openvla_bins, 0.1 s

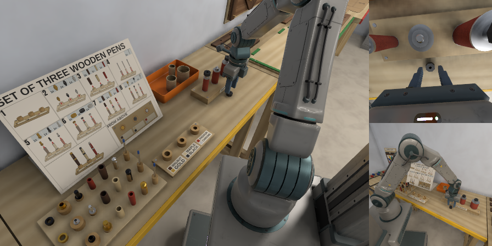R 193 -148 962, -5 67 74, 64 -55 54, 39. Base. Camera 1495, 5 -68 -73

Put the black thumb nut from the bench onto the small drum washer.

128 133 133 128 129 129 90 128 128 128
